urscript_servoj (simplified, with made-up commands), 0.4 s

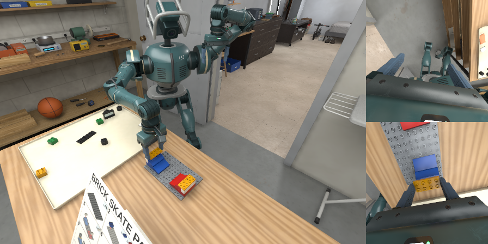R joints 90 20 -80 50 -97 98 -3, 616 -187 73, -1 -1 -100, 53 -85 0, 63. L joints -19 135 63 111 -37 100 -121, 296 192 321, 0 0 -100, 0 -100 0, 110. Torso joints 267. Base. Camera 1160 -206 626, -77 20 -60, 26 97 0
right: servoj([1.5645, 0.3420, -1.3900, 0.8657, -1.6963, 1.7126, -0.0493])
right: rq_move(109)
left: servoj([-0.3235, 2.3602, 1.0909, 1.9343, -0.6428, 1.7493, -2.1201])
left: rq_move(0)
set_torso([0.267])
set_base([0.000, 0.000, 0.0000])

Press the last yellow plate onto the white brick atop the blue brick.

right: servoj([1.5451, 0.3642, -1.3934, 0.8948, -1.7010, 1.6939, -0.0339])
right: rq_move(132)
set_base([0.000, 0.000, -0.0001])
